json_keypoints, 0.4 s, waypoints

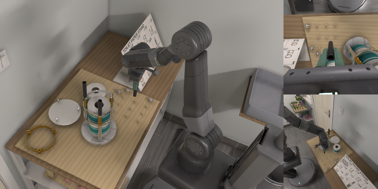R 475 -141 999, 0 0 -100, -21 98 0, 17. Base. Camera 39 702 2066, 27 -58 -76, -83 -54 11
{"arm": {"points": [474.6, -141.0, 1118.5, 478.6, -159.6, 998.6, 470.8, -123.3, 998.5]}, "base": [0.0, 0.0, 0.000]}

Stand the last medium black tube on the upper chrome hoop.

{"arm": {"points": [515.4, -56.6, 1234.1, 517.6, -66.6, 1114.1, 513.4, -46.8, 1114.1]}, "base": [-0.1, 0.1, 0.000]}
